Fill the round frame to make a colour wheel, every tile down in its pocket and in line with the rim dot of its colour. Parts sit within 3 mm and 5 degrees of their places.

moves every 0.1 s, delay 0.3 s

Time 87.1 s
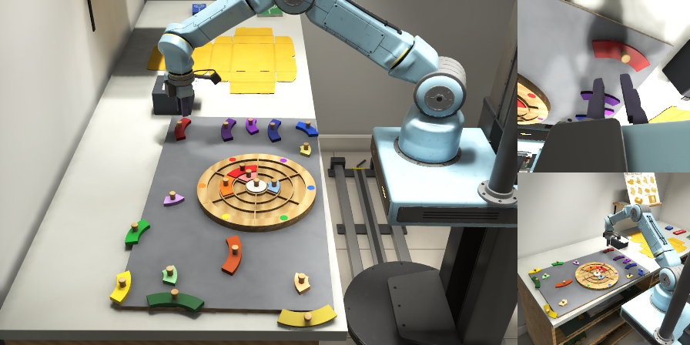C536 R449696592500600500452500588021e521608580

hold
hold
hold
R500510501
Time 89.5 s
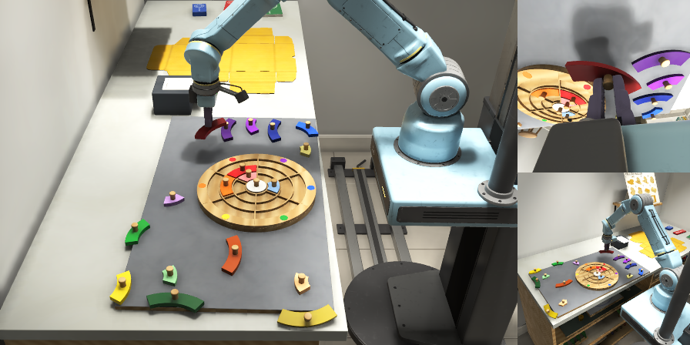C536 R474690563500600500517500598012e536584558

R518519477500513499500
R506521493500505499500
R501514499
hold
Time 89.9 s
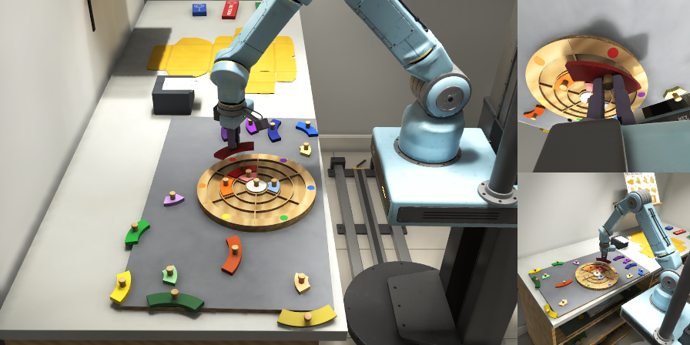C536 R487695547500600500547500588012e540581546

R500500500
hold
hold
hold
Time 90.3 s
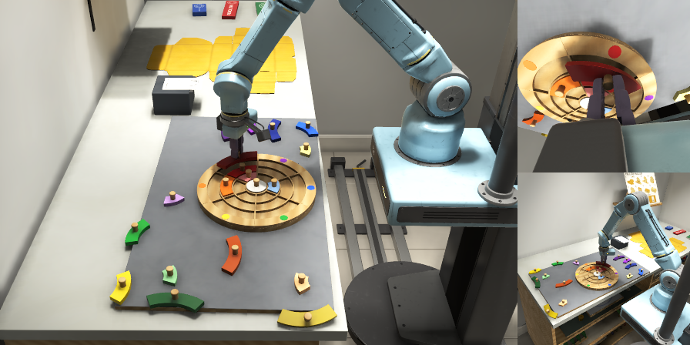C536 R487698547500600500548500588012e538583545

R500504500
R500509500
R500510500
R500508500
R500507500
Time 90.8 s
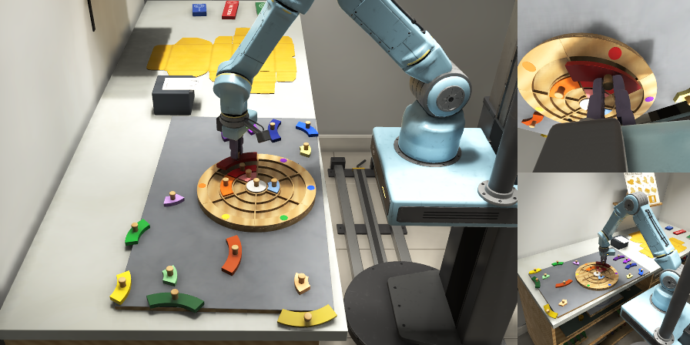C536 R487701547500600500548500588012e537584545

R500506500
R500503500
hold
hold
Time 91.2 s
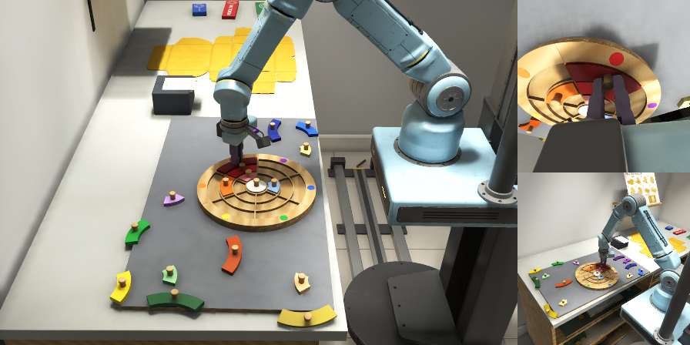C536 R487704547500600500548500588012e535586545

R500500500500500499510
R500500500500500499509
R500501500500500500500
hold
R499500500
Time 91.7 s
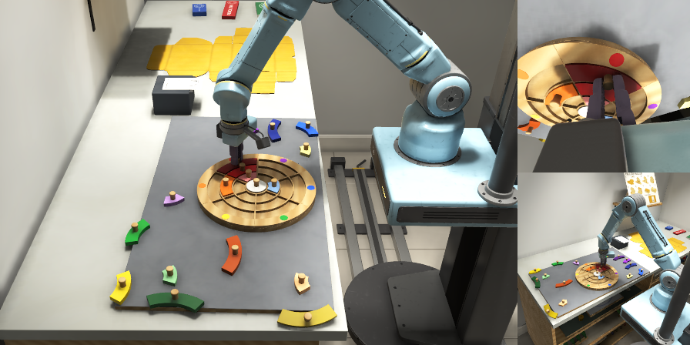C536 R487704547501600500548499588020e535586545

R499500499
R499493498
R499480498
R498474508500496500500
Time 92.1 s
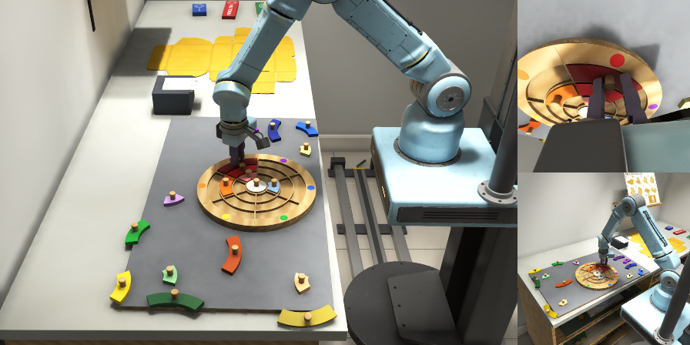C536 R487704546501600500548499588021e534586545

R497478524500490500500
R493486540500485500500
R491493552500480500500
R490498558500477501500
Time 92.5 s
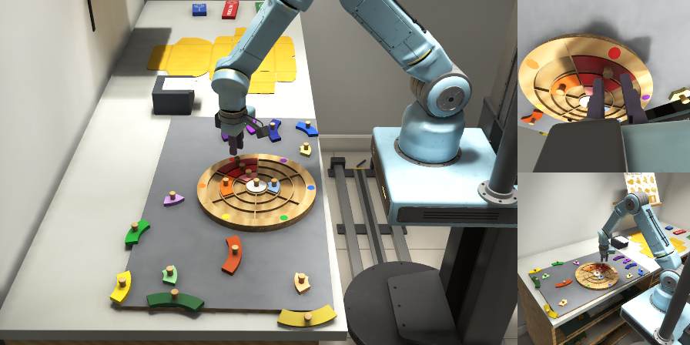C536 R486695551501600500541499591021e539581548

R491500559500477501500
R491502556500478500500
R492506551500480500500
R493511541500484501500
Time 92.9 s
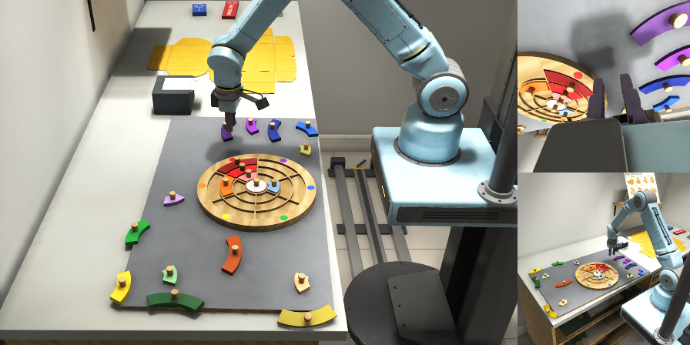C536 R482693575500600500510500600021e538582566

R496516523500491500500
R498514510500496500500
hold
hold
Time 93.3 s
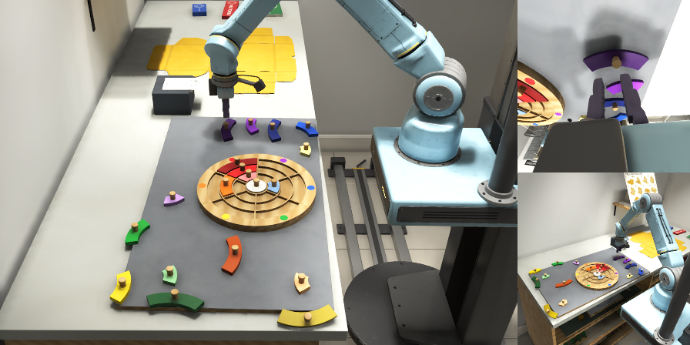C536 R480698592500600500486500599021e535588579

R500500500
hold
R500505500
R501513500
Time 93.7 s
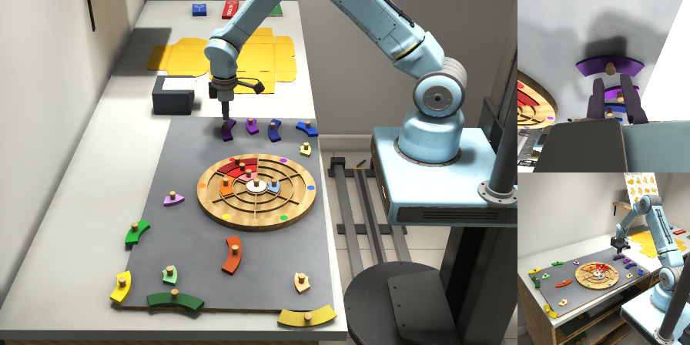C536 R479699593500600500485500599021e535589580

R501518501
R500516501
R500512501500500500479
R500505502
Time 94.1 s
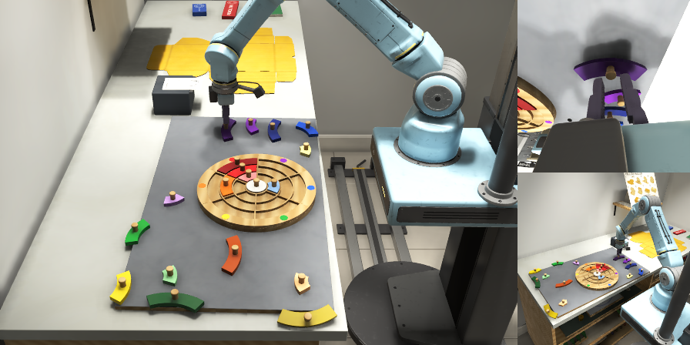C536 R480704593500600500485500599021e533592581

hold
hold
hold
hold
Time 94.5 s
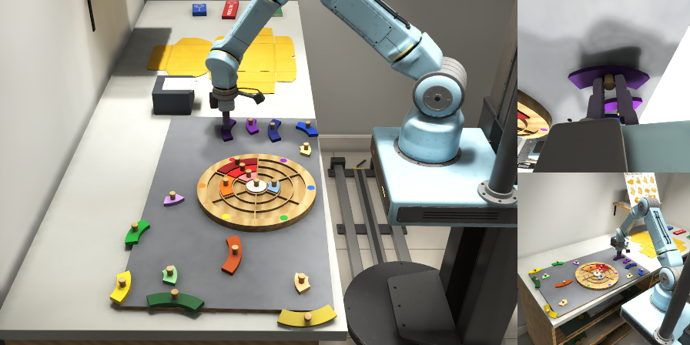C536 R480707594500600500485500599014e532593582

R500487499
R502474497500503500500
R509464488500515500500
R516462478500528500500
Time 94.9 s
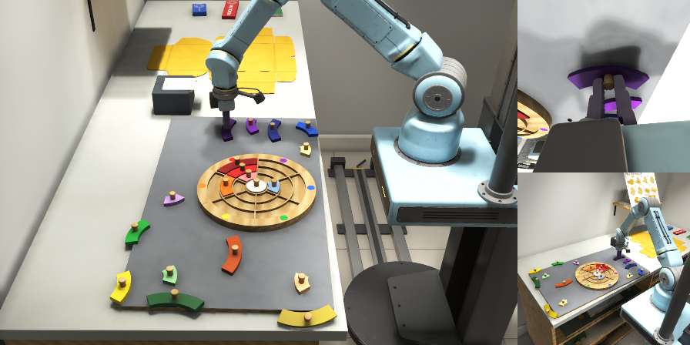C536 R480705594500600500485500599013e533592581

R522474469500539500500
R526488464500546499500
R527497462500547499500
R528499461499548500500
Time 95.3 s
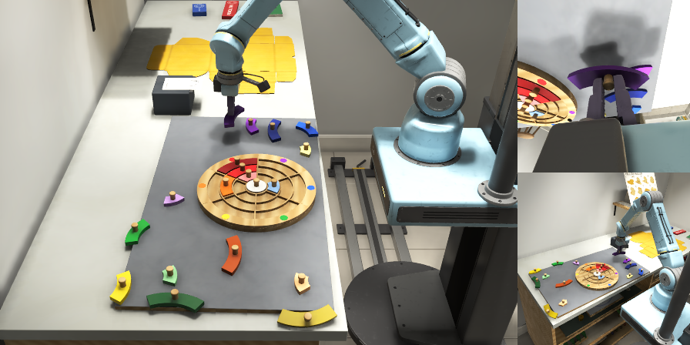C536 R486691585499600500524500597013e541580570

R527500462499549500500
R527501462500549500500
R527501462500548500500
R527502463499547500500
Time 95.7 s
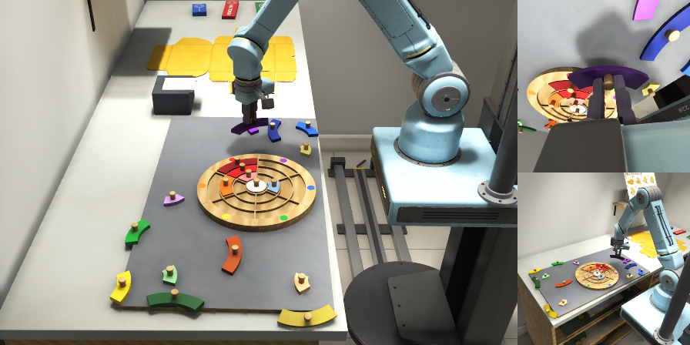C536 R498690568499600500583500555013e547574553

R525508465499544500500
R522515470499538499500
R512520483500523499500
R504520495500509500500
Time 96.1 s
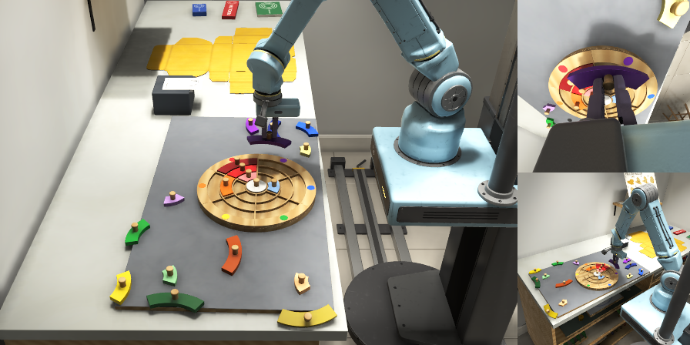C536 R509691552499600501599501488013e553572537

R501512500
R501504500
hold
hold
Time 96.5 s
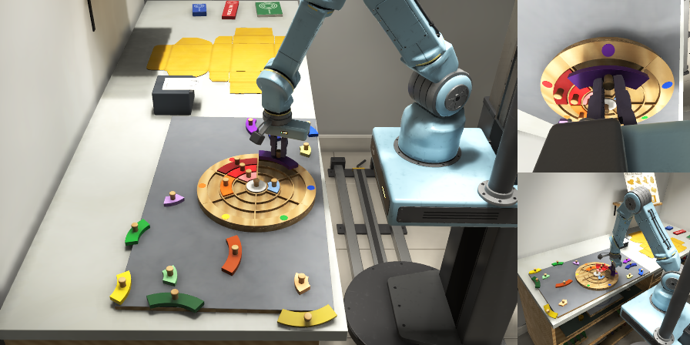C536 R513699548500600501594501467013e549575533

R499504501
R498508500
R498509500501500499500
R500508500
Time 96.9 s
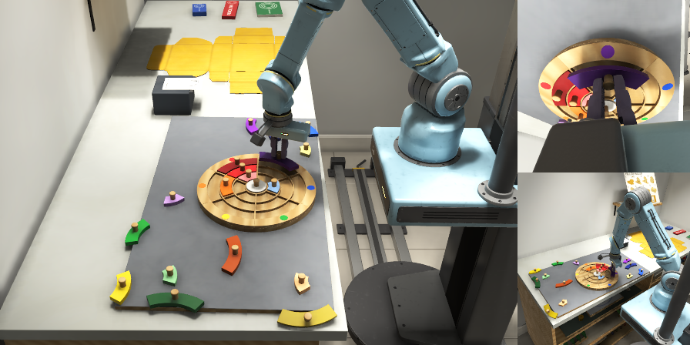C536 R513699548499600501594501467013e549576533

R500507500
R500506500
hold
hold
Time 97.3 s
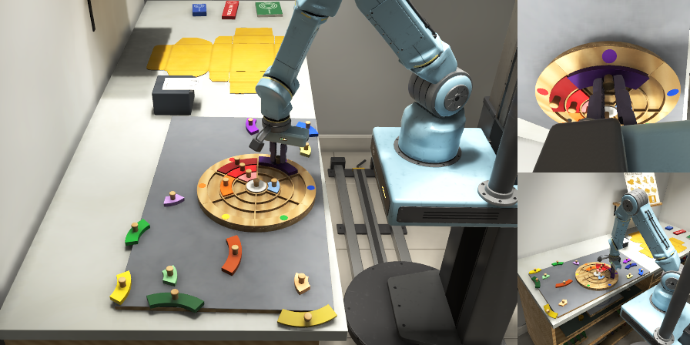C536 R512703548500600502594500467013e546578533

R500500500500500500510
R500500500500500500508
hold
hold
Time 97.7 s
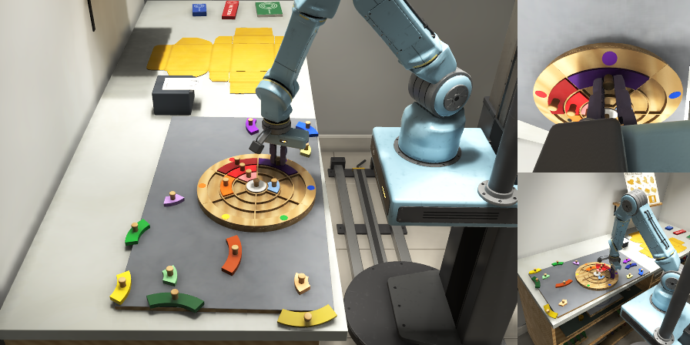C536 R512704548500600502594500467013e545579533

hold
R499500501
R497498501
R498487501
R499476503
R500476516
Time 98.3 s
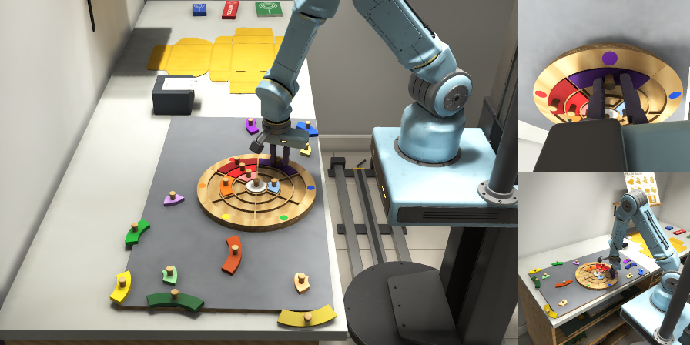C536 R512704548500600502594500467021e545579533

R498482532
R497490547499501500500
R496495556
R496499559500502500500
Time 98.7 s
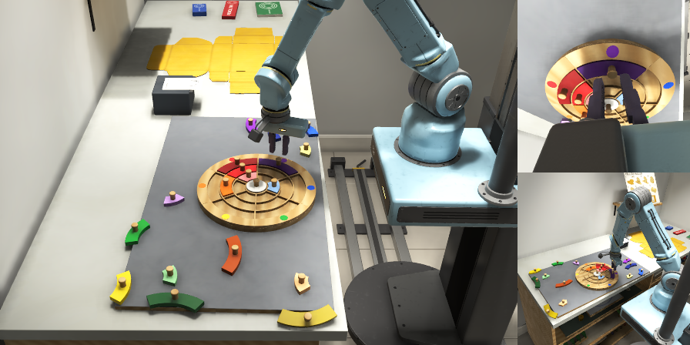C536 R512695553500600502594500467021e551573536

R496501559500502500500
R497504553
R497508547500501500500
R498514531
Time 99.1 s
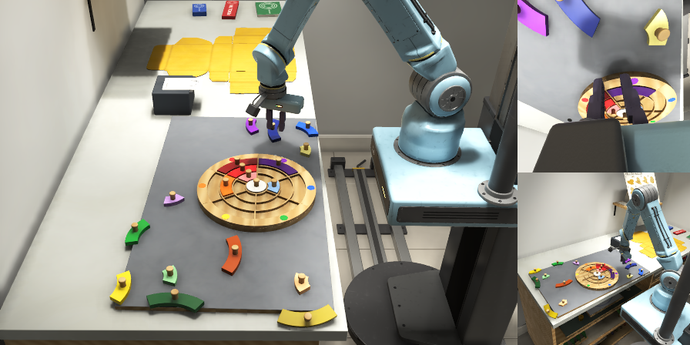C536 R510693577500600501594500465021e547574552

R499516517
R500510506
R500503501
hold
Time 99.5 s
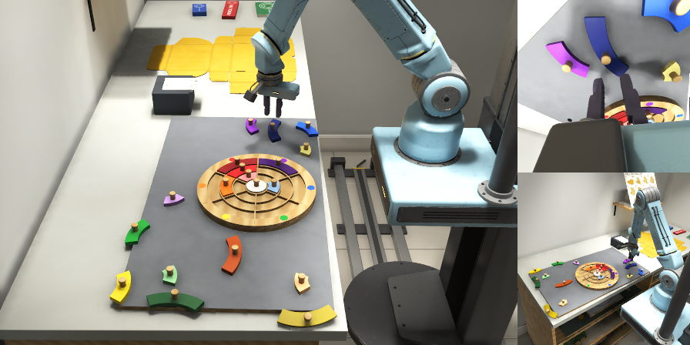C536 R509698594501600500593499464021e541579562

R500500500
R500501500
R500509501
R500516501
R500517500
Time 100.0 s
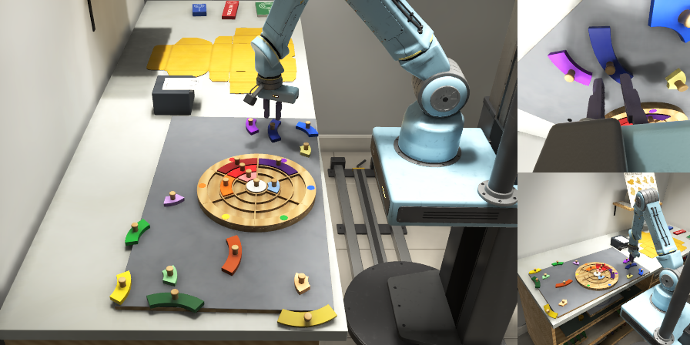C536 R509699595500600500593500464021e541580563

R501514499500500501479
R502508500
R502502500
hold
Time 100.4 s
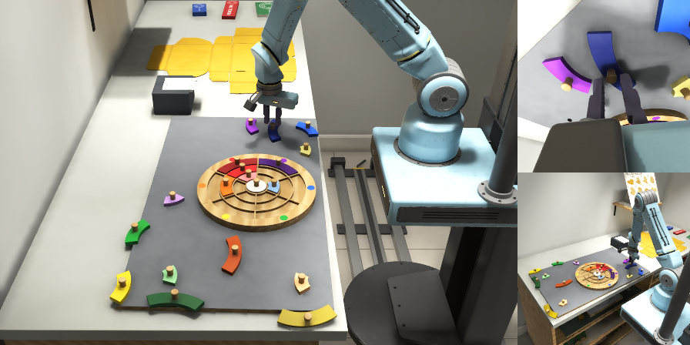C536 R509706595500600500593500464021e537583566

hold
hold
R500487499
R501474497500496500500
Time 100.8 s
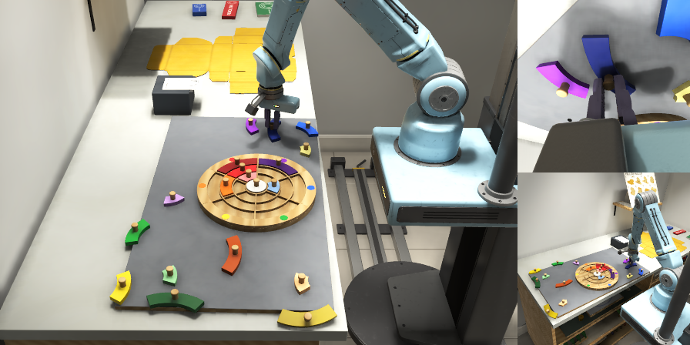C536 R510707595500600500593500464013e537583567

R504464487500484500500
R506463477500472499500
R508473469500462499500
R509488464500455499500
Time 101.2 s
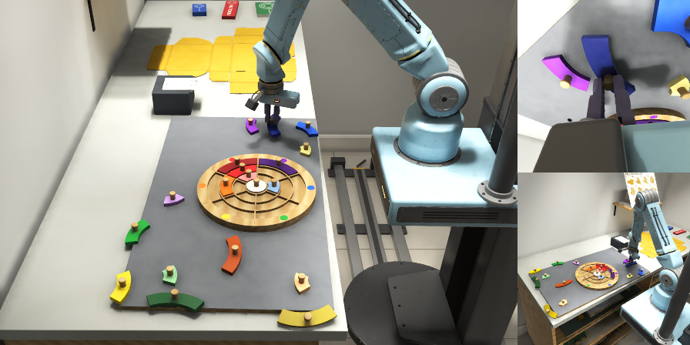C536 R510699594499600500595501469012e544577562

R509497463500452500500
R510499461500452500500
R510500462500452500500
R509500461500451500500
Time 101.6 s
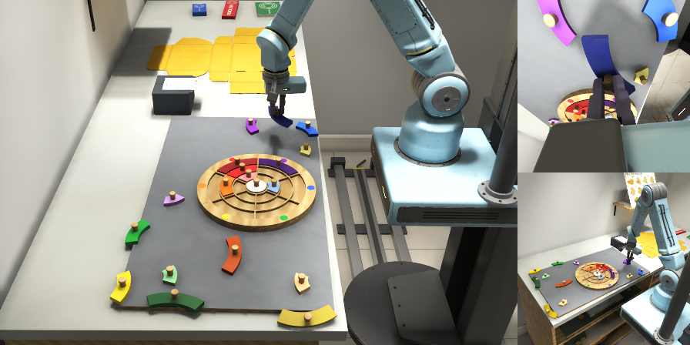C536 R514690580500600500596500529012e554569558

R510500461500452500500
R510500462500453500500
R509500463500453500500
R510500462500452500500
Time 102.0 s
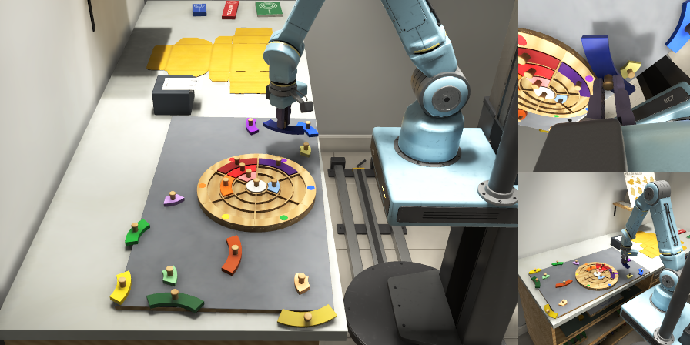C536 R518690563500600500550500586012e558567555

R510500462500453500500
R510500462500452499500
R510500462499452499500
R509502462499453500500
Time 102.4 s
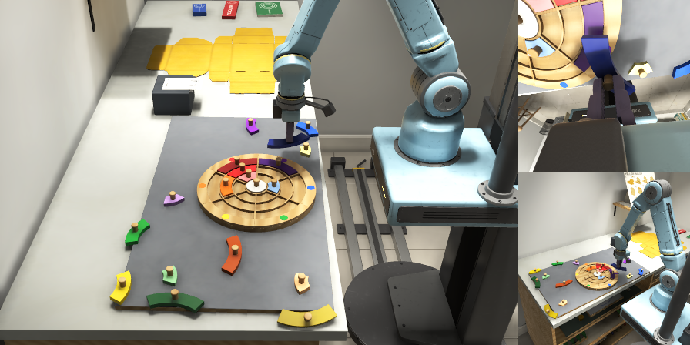C536 R522690546500600500480500598012e560566552

R509508466499457500500
R507515471499463500500
R504520483500478500500
R502520494500492500500
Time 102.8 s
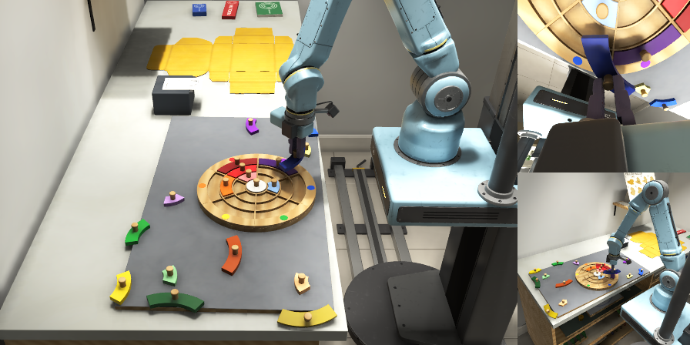C536 R526690530501600500420501560012e558567547

R500513500
hold
R500500500
hold
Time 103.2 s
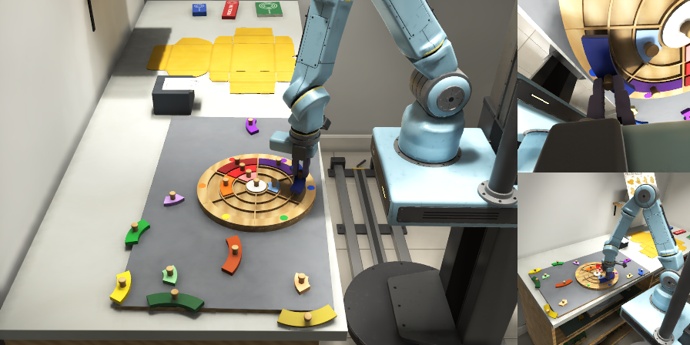C536 R528698523502600500406502535012e551572543

hold
R500504501
R501507501500499499500
R501508500
R500508500
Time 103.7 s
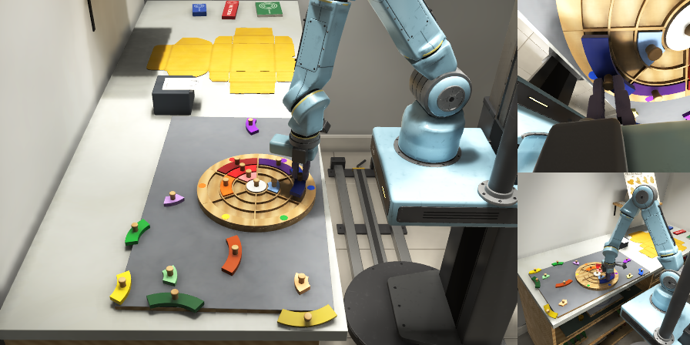C536 R528699523501600500407501536012e551572542

R500507500
R500506500
hold
hold
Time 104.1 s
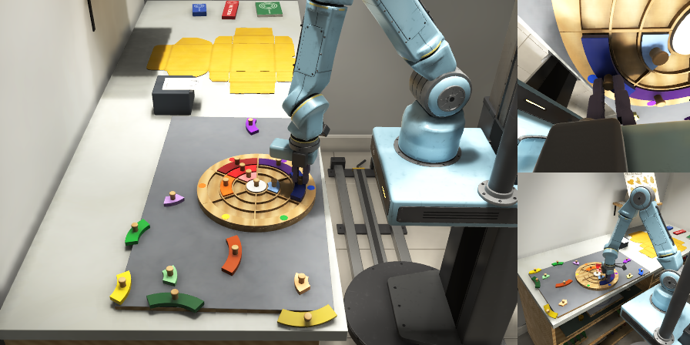C536 R528703524502600500406502535012e548574541

hold
R500500500500500500510
R500500500500500500509
hold
